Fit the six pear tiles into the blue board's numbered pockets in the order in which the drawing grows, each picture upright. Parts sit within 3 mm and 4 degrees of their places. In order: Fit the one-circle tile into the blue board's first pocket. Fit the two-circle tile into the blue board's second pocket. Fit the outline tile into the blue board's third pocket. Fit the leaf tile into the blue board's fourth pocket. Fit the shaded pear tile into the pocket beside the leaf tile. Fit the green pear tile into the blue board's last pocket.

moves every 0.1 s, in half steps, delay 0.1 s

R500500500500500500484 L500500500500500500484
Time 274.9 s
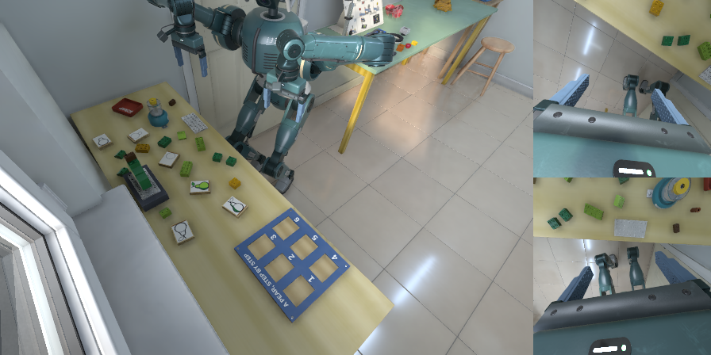C551 R440632485500600500419500558110e403590550 L522634427500600500418500558110e592590451

R506502497500502500500 L504500497500498500500
R517506495500504500500 L509502493500494500500
R537512488500508500500 L517506481500486500500
R558516481500512500500 L528510469500478500500
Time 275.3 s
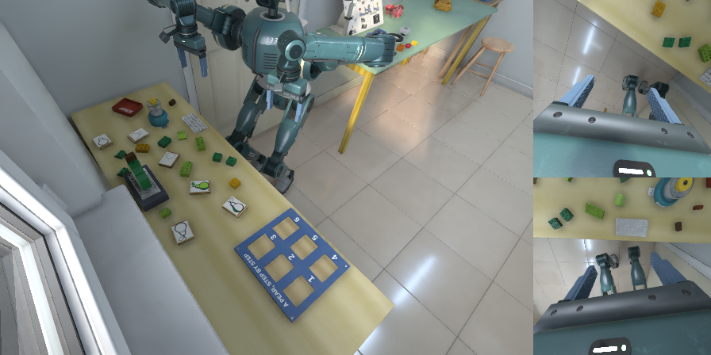C551 R442633484500600500420500560094e404589549 L523634426500600500416500555094e592591451

R575522476500516500500 L536514460500470500500
R589526472500520500500e546484444 L544514455500466500500
R594528469500522500500e554484441 L545514453500464500500e520530497
R596530469500522500500e560488440 L547516450500464500500
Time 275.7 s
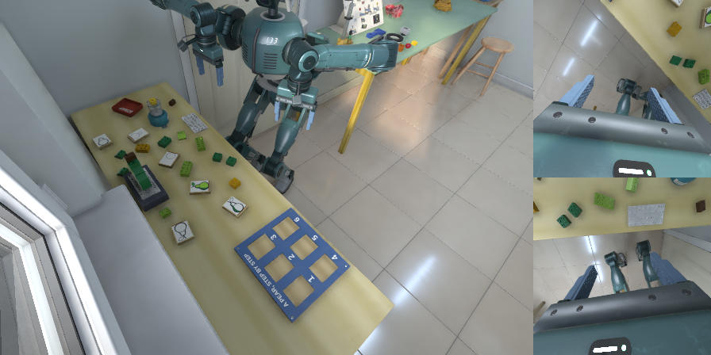C551 R462639478499600500430500572094e414586535 L532637416500600501405500531094e597596451

R596530469500520498500e564494442 L547518450500464500500
R596528469500520498500 L547514450500464500500
R593526472500520500500 L544514455500464500500
R585526475500520500500 L540514457498468500500
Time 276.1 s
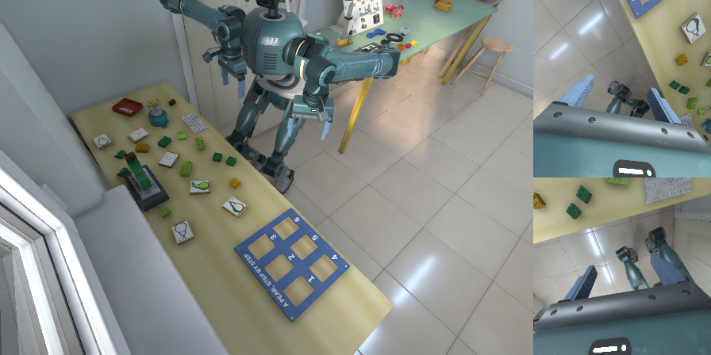C551 R481645471500600500441500581094e425585526 L541640406500600501400499507094e599600451

R568522480498516498500 L533510465498474500500
R548514485498510498500 L523508476500482500500
R527508490500506500500 L512504486500490498500
R514504496 L507502493e499508496
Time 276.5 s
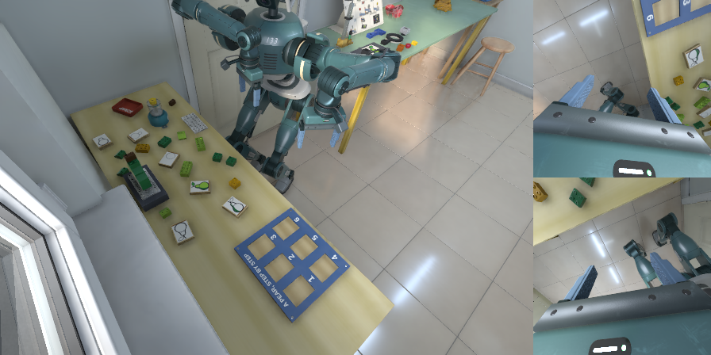C551 R494649467500600500450500587094e438587517 L548643399500600501401500489094e601602450

L502500498500498500500e501510496
hold
hold
hold
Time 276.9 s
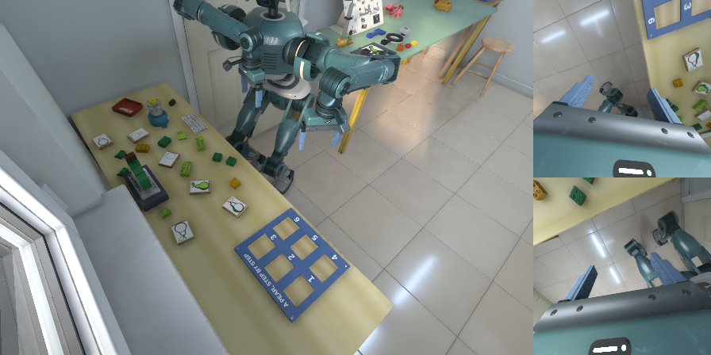C551 R495649467500600500450500587094e439587516 L548643399500600501401500488094e601603450

hold
B500500498
B500502493
B500503486
B500505479
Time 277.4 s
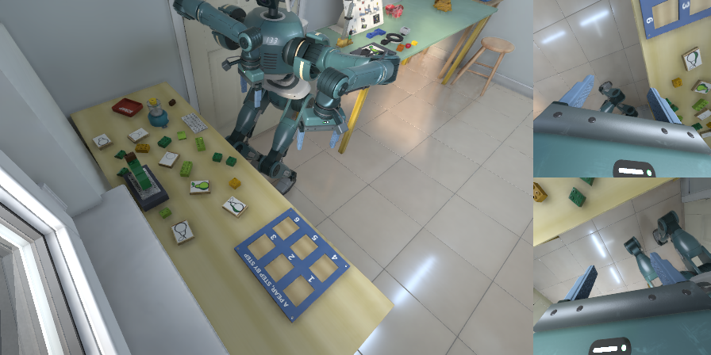C551 R494649467500600500452500588094e438587518 L545643398500600501400500490094e599603448

B501506472
B501508466
B501509460
B501511454
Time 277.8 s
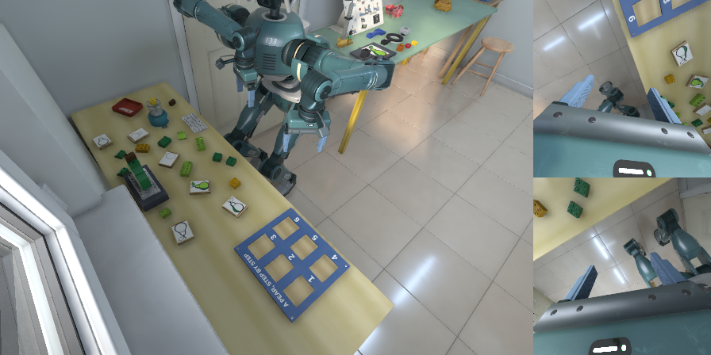C551 R488649468500600500459500591094e438587522 L534643394500600501400500498094e593603441

B501512447
B501513442
B502514438
B502515433
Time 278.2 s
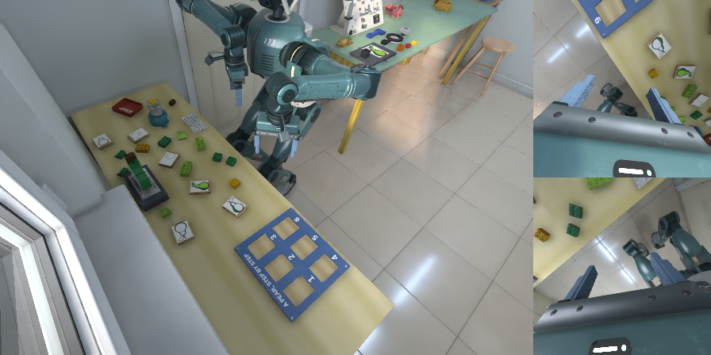C551 R479649470500600500475500597094e438587531 L512643391500600501401500515094e579603427

B502516428
B502517425
B502518422
B502518421
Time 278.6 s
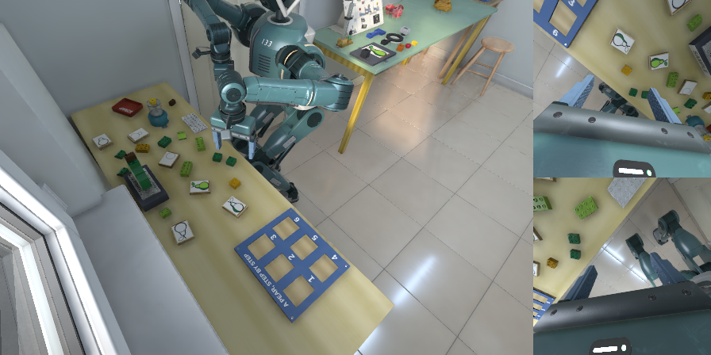C551 R465649477500600500500500600094e441587548 L477643392500600501408500539094e548603409

B503519419
R500500500 B503519417
B503519416
B502519417
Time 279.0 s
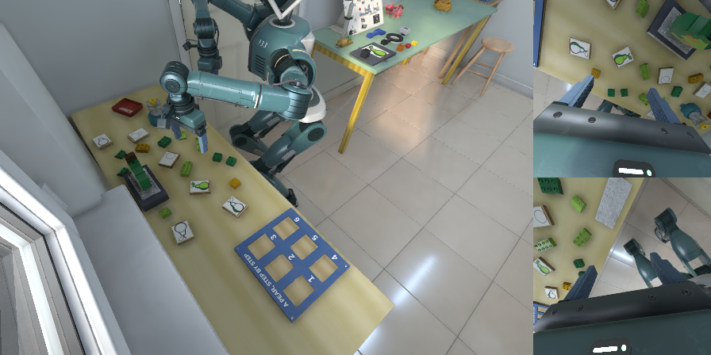C551 R453649487500600500525500597094e448587562 L444643401500600501421500561094e517603401

B502519417
B503518418
B503518420
B502518421
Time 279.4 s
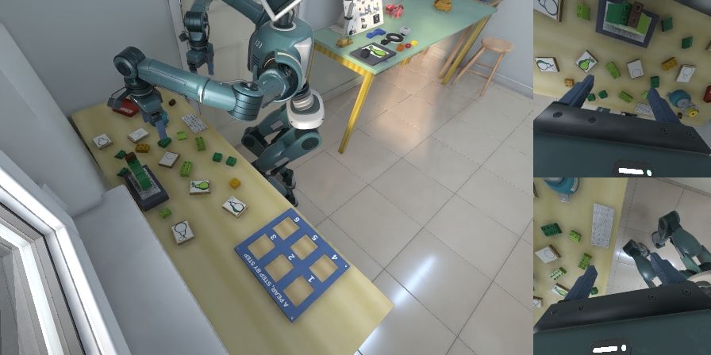C551 R444649500500600500548500588094e458587573 L414643419501600501438500579094e485603400

B502517424
B502517427
B502516432
B502515435
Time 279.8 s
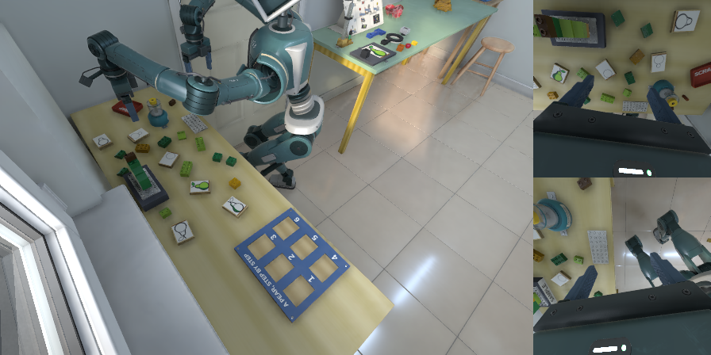C551 R440649512500600500567500575094e469587581 L392643440501600500457500590094e457603407

B502513440
B501512446
B501511452
B501510457
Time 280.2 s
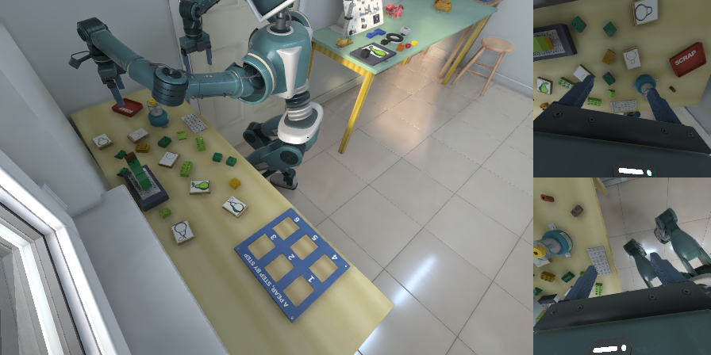C551 R438649523500600500578500562094e479587586 L379643460501600500473500596094e437603415

B501508464
B501507470
B500505476
B500504483
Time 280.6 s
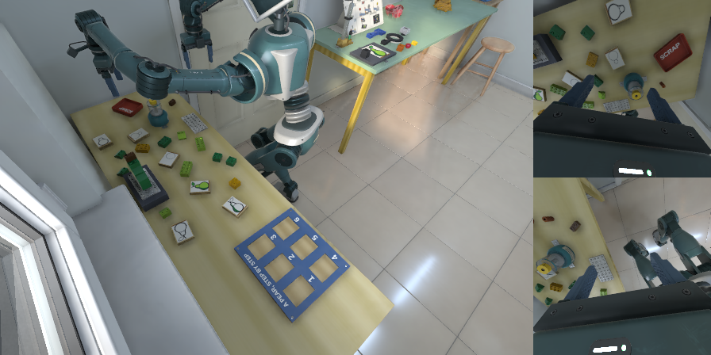C551 R438649528500600500583500555094e483587587 L373643471501600500482500598094e428603421

B500502490
hold
hold
hold
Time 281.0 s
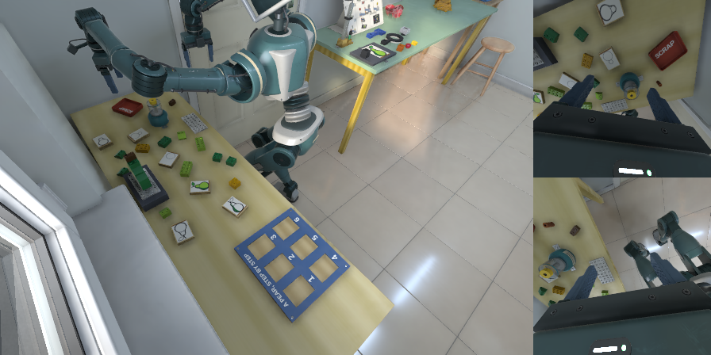C551 R438649530500600500585500553094e485587588 L372643474501600500484500599094e425603423

hold
L495508497500496500500
L489516492500492500500
L475532482500486500500
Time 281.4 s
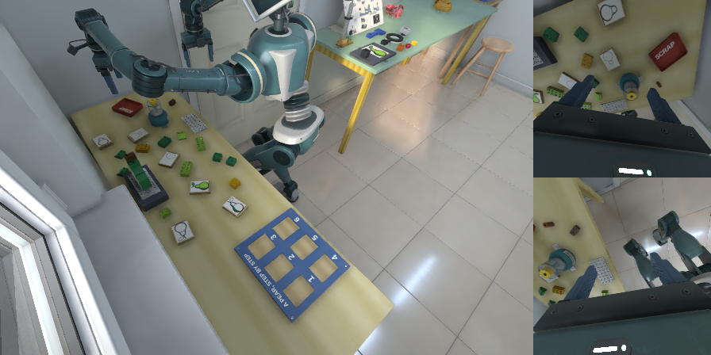C551 R438649530500600500585500553094e485587588 L371644473501600500482500598094e425604423

L464544475500480502500
L457556470499476504500
L450564465497472507500e490530500
L448568463497470507500e488534502
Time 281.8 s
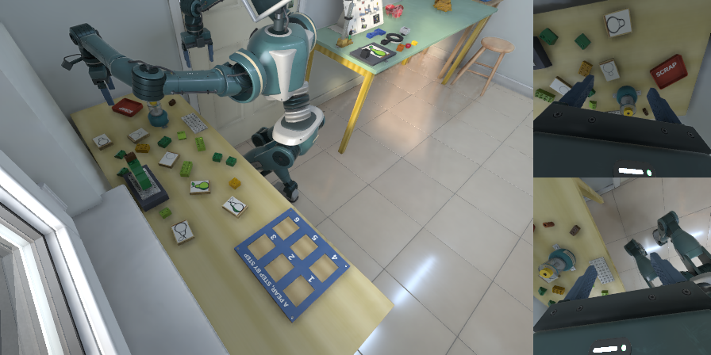C551 R438649530500600500585500553094e485587588 L362656467498600499464500593094e423609423

L448570463499470506500e487530506
L450568465499470506500
L452568467497472505500
L455570468497474505500
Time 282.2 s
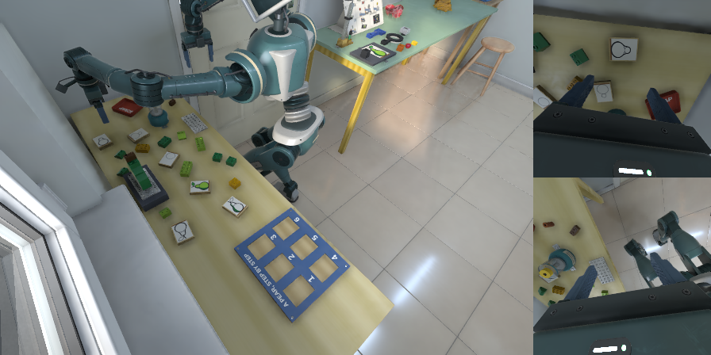C551 R438649530500600500585500553094e485587588 L350671459495600497444500583094e420614426

L457570472499476504500
L468562477500482502500
L478550485500488500500
L489532494500492500500
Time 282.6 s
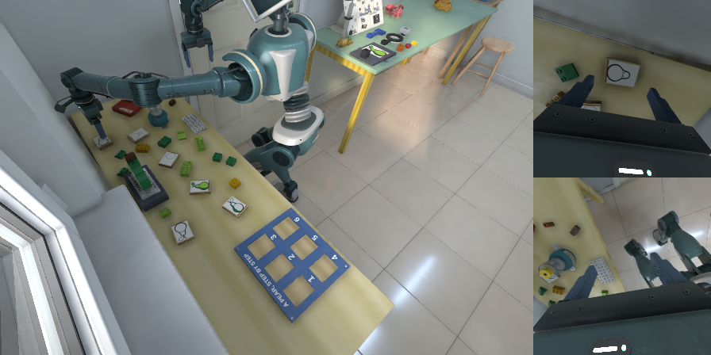C551 R438649530500600500585500553094e485587588 L344684454494600495434500575094e417617430

L495518497
L498508500
hold
hold
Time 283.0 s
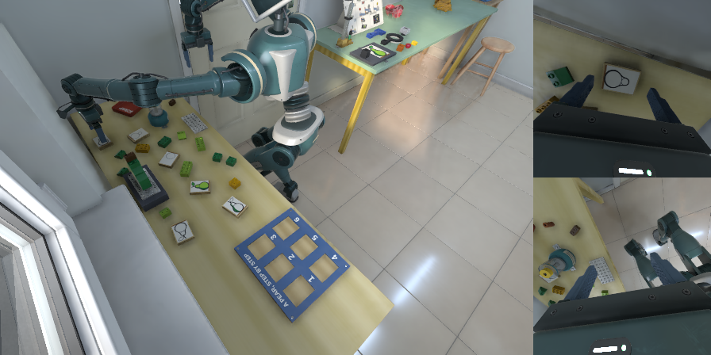C551 R438649530500600500585500553094e485587588 L343688454494600495432500573094e415619432

hold
L502506498
L504514497
L504526497
L502534500
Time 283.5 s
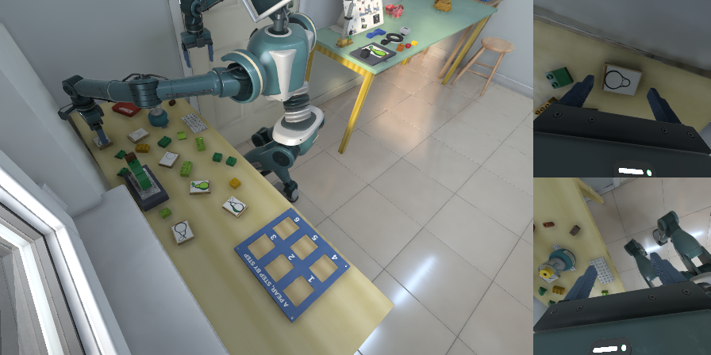C551 R438649530500600500585500553094e485587588 L343691453494600495432500573094e415620431

L502532500
L500522500500500502469
L500512500
L500508500
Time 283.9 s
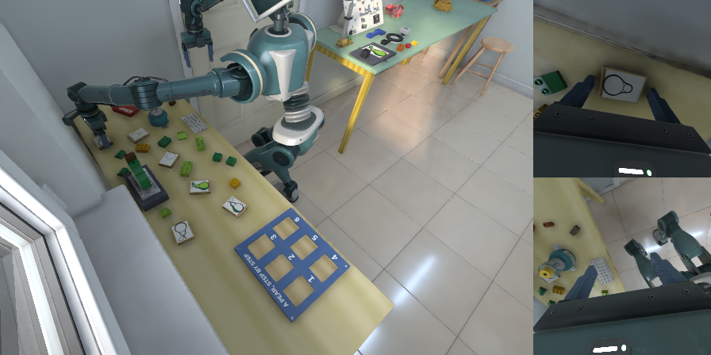C551 R438649530500600500585500553094e485587588 L343696453494600495432499573083e415622431

hold
hold
hold
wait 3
L500488500
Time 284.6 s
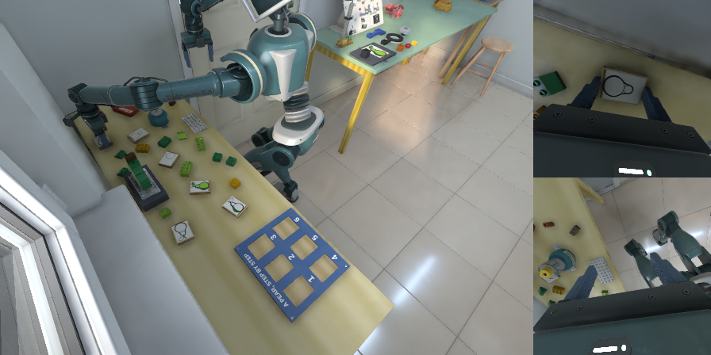C551 R438649530500600500585500553094e485587588 L343696453494600495432499573072e415622431

L502472500
L516450502
L535434503
L560432507
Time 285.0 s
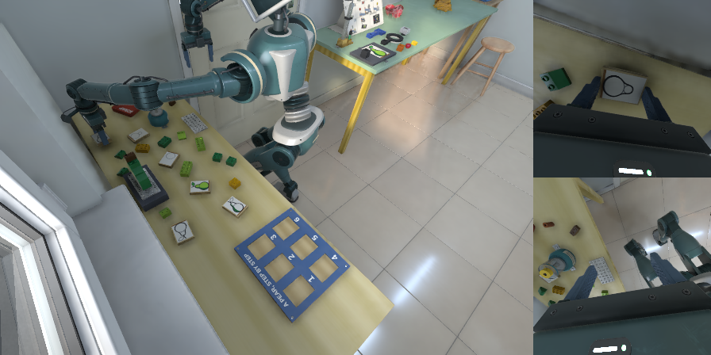C551 R438649530500600500585500553094e485587588 L345690453493600495432499573072e417620429

L582440508500500498500
L599450509
L605460510
L605468512
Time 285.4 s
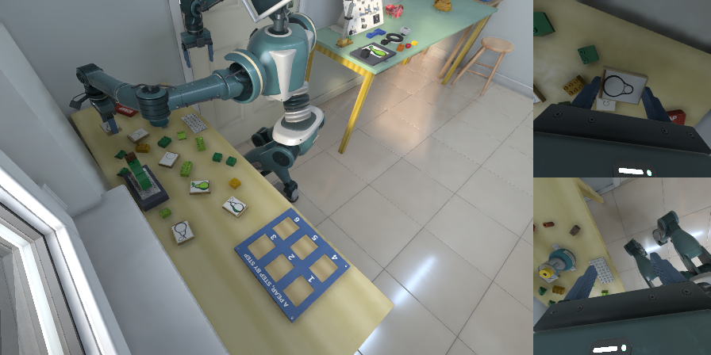C551 R438649530500600500585500553094e485587588 L364676455493600495432499573072e429622412

L607472512
L607476512
L607478512
L603478511500500498500
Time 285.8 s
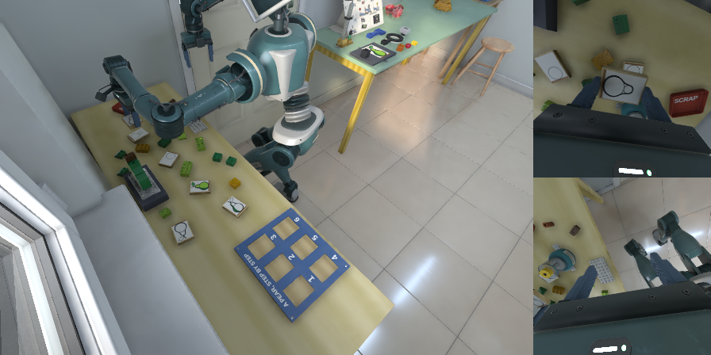C551 R438649530500600500585500553094e485587588 L387670458493600495432499573072e440629403

L593480510
L572484507
L552490506
L529496504
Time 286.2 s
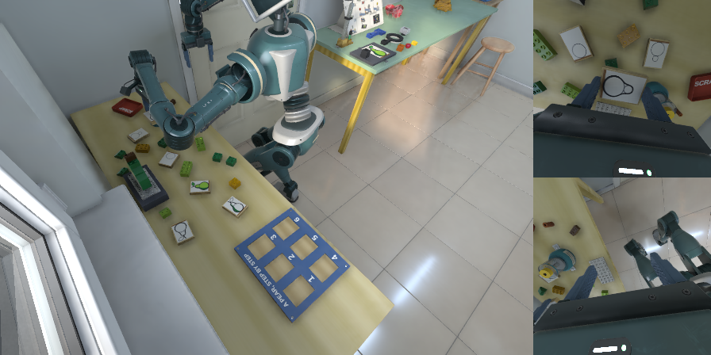C551 R438649530500600500585500553094e485587588 L404666459493600495432499573072e444633400

L512498502
hold
hold
hold
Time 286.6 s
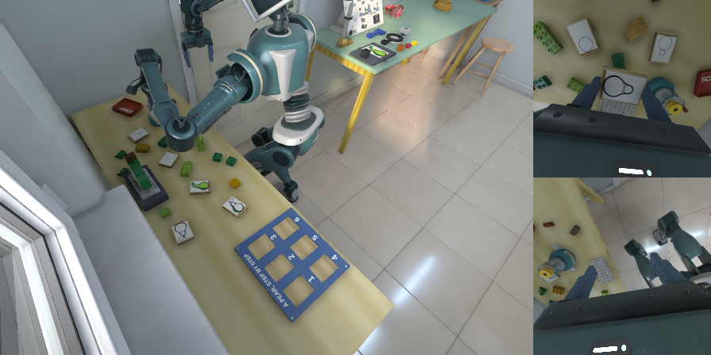C551 R438649530500600500585500553094e485587588 L407665460494600495432500573072e445634400

B500500502
B498502507
B496504515
B495506524
B493508532
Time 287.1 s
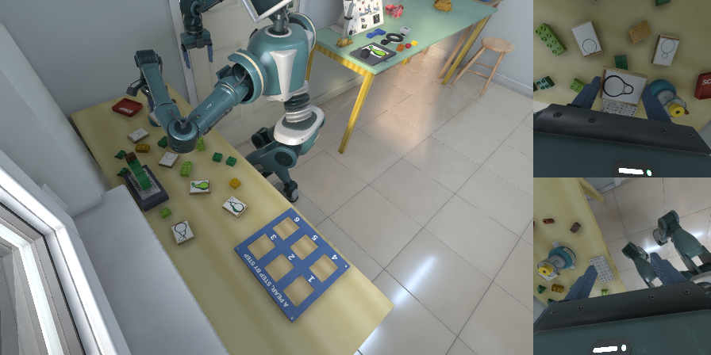C551 R438649525500600500583500556094e482587584 L409665455494600495430500571072e450634395

B491510540
B490511546
B489512552
B487514559
